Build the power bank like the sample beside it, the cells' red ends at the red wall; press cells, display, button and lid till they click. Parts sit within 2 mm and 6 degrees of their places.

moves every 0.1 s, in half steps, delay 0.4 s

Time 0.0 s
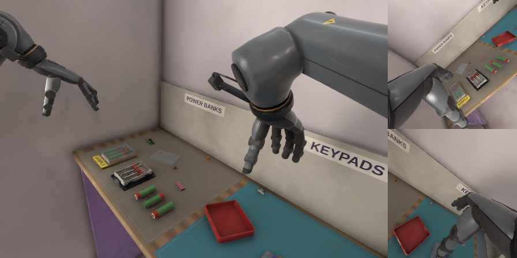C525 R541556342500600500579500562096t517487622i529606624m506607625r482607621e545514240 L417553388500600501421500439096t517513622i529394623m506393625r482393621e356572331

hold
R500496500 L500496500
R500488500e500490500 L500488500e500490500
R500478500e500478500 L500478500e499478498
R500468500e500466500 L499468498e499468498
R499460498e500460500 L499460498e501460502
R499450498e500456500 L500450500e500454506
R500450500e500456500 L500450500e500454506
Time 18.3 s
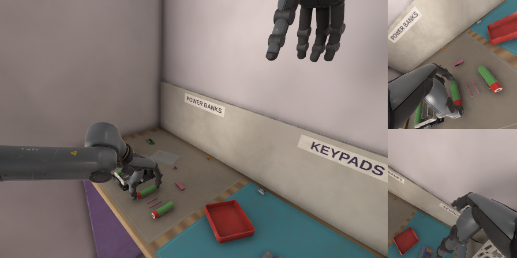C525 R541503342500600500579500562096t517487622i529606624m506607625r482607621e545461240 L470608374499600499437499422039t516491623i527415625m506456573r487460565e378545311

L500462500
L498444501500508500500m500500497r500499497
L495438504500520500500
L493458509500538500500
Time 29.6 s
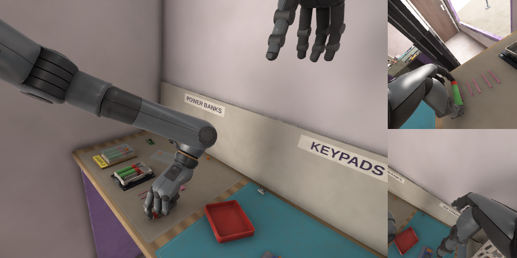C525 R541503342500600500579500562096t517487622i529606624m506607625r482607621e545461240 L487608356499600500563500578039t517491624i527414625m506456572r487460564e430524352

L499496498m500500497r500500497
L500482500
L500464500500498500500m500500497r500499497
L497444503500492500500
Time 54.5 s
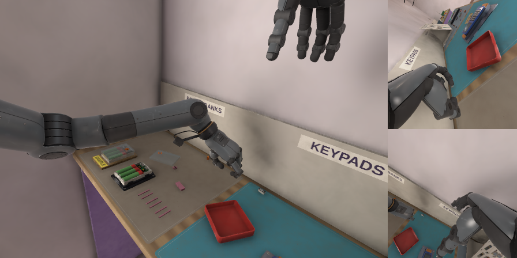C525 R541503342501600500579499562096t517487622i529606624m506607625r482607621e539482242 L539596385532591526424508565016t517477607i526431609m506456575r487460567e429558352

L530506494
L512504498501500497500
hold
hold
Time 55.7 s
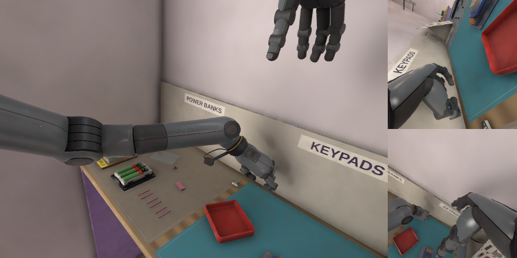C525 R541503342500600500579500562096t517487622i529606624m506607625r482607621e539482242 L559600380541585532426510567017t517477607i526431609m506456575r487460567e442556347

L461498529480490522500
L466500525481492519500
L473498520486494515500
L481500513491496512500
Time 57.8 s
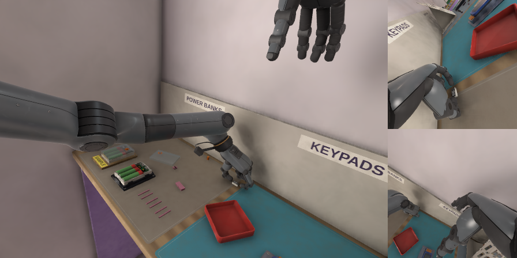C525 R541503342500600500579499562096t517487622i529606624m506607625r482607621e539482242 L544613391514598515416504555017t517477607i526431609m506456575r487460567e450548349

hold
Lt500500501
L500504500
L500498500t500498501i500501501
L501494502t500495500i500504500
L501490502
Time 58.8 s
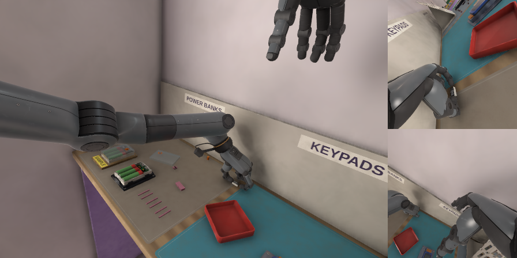C525 R542503342500600500579500562096t517487622i529606624m506607625r482607621e539482242 L545612392514598515416504555011t517473608i526434609m506456575r487460567e450547349

L500500500t500501499i500501499r500500499
Lt501499499i500502499m500500497r500500497
hold
Lt501497499i500503499m500500497r500500497
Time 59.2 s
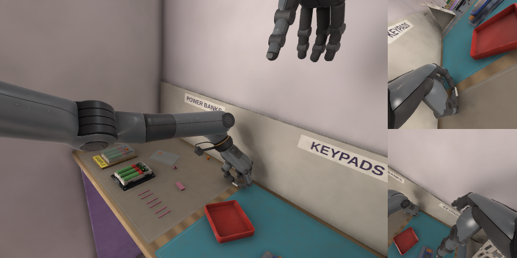C525 R541503342500600500579499562096t517487622i529606624m506607625r482607621e539482242 L545611392514598515416504555007t517471608i525439609m506456575r487460567e450547349

Lt500497499m500500497r500500497
Lm500500497r500500497
Lm500500497
Lm500500497r500499498
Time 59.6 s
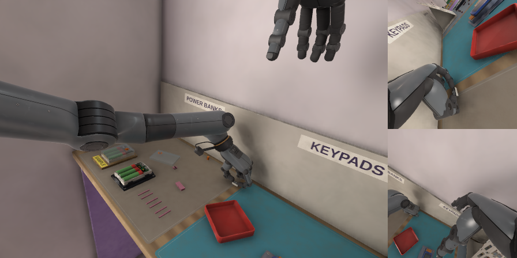C525 R541503342500600500579499562096t517487622i529606624m506607625r482607621e539482242 L544611392514598515416504555007t517471607i525439609m506456572r487460564e449548349

L500500500
L500494500
L500484500
L500470500
L496456499
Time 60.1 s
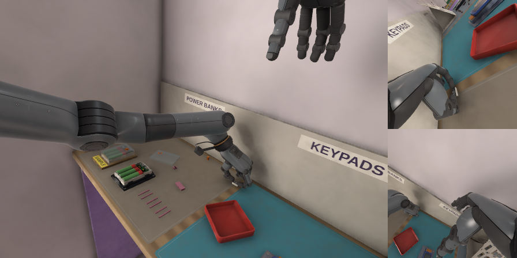C525 R541503342500600500579499562096t517487622i529606624m506607625r482607621e539482242 L544611392514598515416504555007t517471607i525439609m506456568r487459561e449548349

L480444503
L459442504
L429456509500502500500e415518530
L407472512
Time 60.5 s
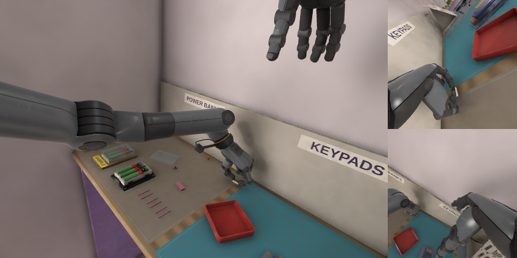C525 R541503342500600500579500562096t517487622i529606624m506607625r482607621e539482242 L545607392514598515416504555007t517471607i525439609m506456567r487459560e446548351

L397482514
L394484513498502501500
L394486513
L395490514
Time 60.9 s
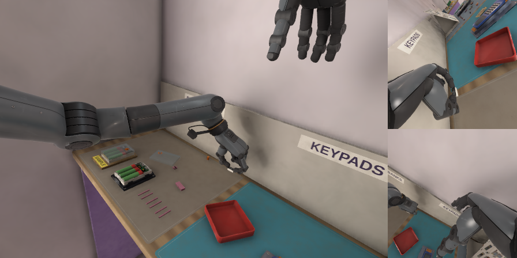C525 R542503342500600500579500562096t517487622i529606624m506607625r482607621e539482242 L533596393514598516417503555007t517471607i525439609m506456567r487459560e429552356

L393498515498502501500
L393502515
L393508515
L392512513
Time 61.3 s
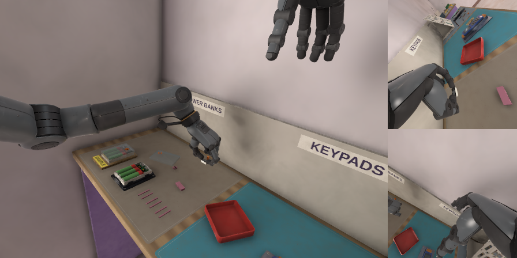C525 R541503342500600500579500562096t517487622i529606624m506607625r482607621e539482242 L508593396515598516417504556007t517471607i525439609m506456567r487459560e408555358

L394516513498502501500
L398516513
L407516512501502502500
L419516512
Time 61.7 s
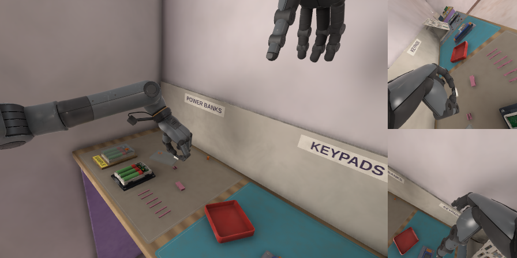C525 R541503342500600500579500562096t517487622i529606624m506607625r482607621e539482242 L488594399515598515417504556007t517471607i525439609m506456567r487459560e389555355

L443522508
L467526503
L486526503
L496522501
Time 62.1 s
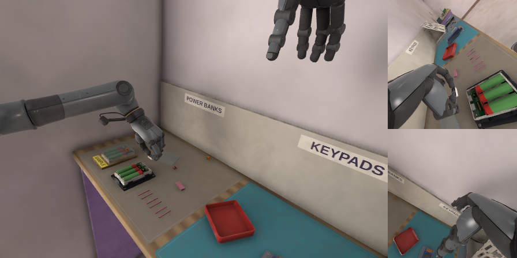C525 R541503342500600500579500562096t517487622i529606624m506607625r482607621e539482242 L467597402515598515418504557007t517471607i525439609m506456567r487459560e376553350

hold
hold
L500500500
hold
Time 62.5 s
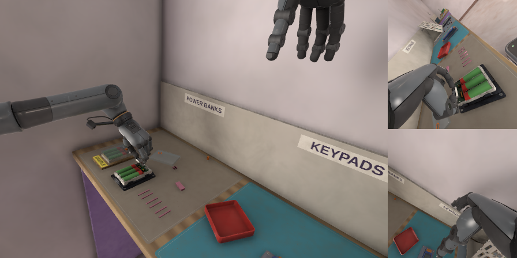C525 R541503342500600500579500562096t517487622i529606624m506607625r482607621e539482242 L460602403515598515418503557007t517471607i525439609m506456567r487459560e374554348

L502500499
hold
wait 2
L500504500498502501500
L502508499
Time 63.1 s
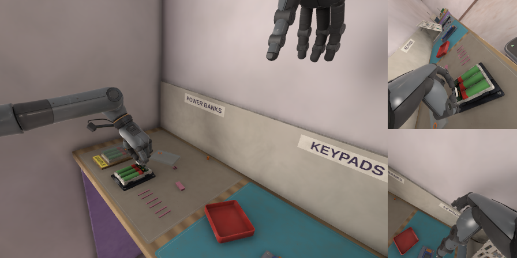C525 R541503342500600500579499562096t517487622i529606624m506607625r482607621e539482242 L461603403514598515418503557007t517471607i525439609m506456567r487459560e375554348

L502512499497502499500
L499514498
L499512498
L500510500
L500504500
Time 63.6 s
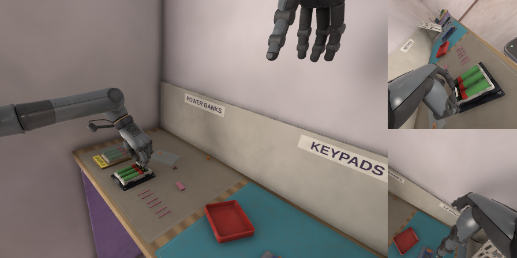C525 R541503342500600500579499562096t517487622i529606623m506607625r482607621e539482242 L461605403515598513419504558007t517471607i525439609m506456567r487459560e376555349

hold
hold
hold
hold
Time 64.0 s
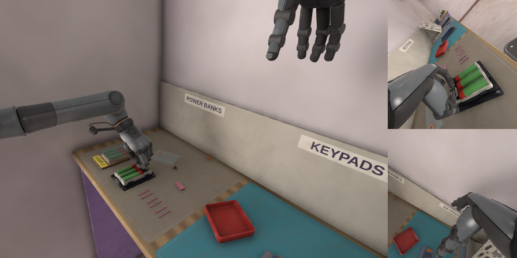C525 R541503341500600500579499562096t517487622i529606624m506607625r482607621e539482242 L461607402515598513419505558007t517471607i525439609m506456567r487459560e376555348

L498498501
L498496501
L498500501
L497504499
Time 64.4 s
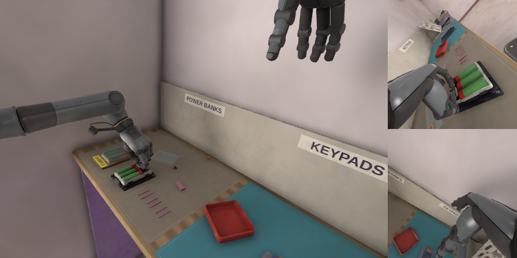C525 R541503342500600500579499562096t517487622i529606624m506607625r482607621e539482242 L461607402515598513419505558007t517471607i525439609m506456567r487459560e376555348

hold
hold
L500504500
hold
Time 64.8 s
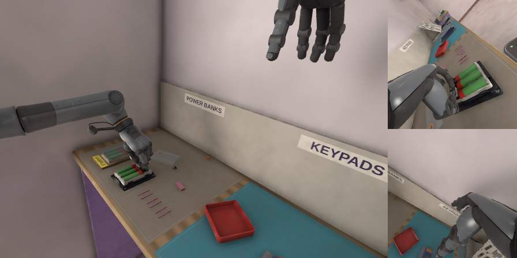C525 R541503342500600500579500562096t517487622i529606624m506607625r482607621e539482242 L461607403515598513419505558007t517471607i525439609m506456567r487459560e376555348

hold
L500506500t501494498i499507497
L500508500t502489495i499511494
L500512500t503485494i499514492m500500498r500499498
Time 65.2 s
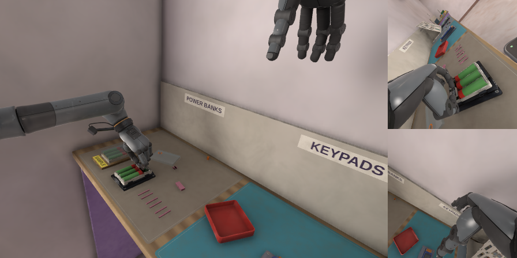C525 R541503342500600500579499562096t517487622i529606624m506607625r482607621e539482242 L460607402515598513419504558007t517471607i525439609m506456567r487459560e376555348

L498514501
L498518501i499515492m500499498r500499498
L498522501m500499498r500499498
L498524501
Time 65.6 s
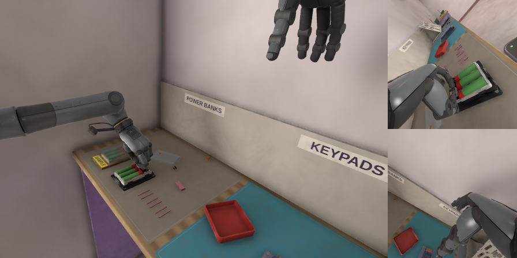C525 R541503341500600500579499562096t517487622i529606624m506607625r482607621e539482242 L461607402515598513419504558007t517471607i525439609m506456567r487459560e376555348

L498526501
hold
hold
hold
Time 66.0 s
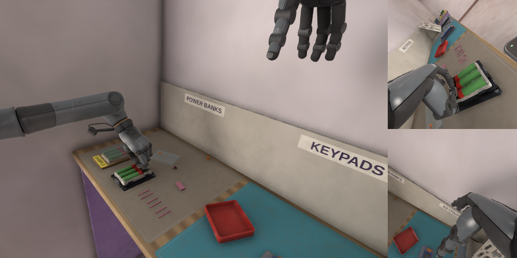C525 R541503341501600501579499562096t517487622i529606624m506607625r482607621e539482242 L461607402515598514419504559008t517471607i525439608m506455564r486457557e376556348

L498522501t501492498i499508497
L498518501t500500501i500501500
L498514501t500501500i500499500
L498508501t501502500i500498500
L500500500t501504501i500498500
L500494500t500504501i500497500
L500486500t500504501i500496501
L500478500500500500500t500502500i500496500m500501503r500501502
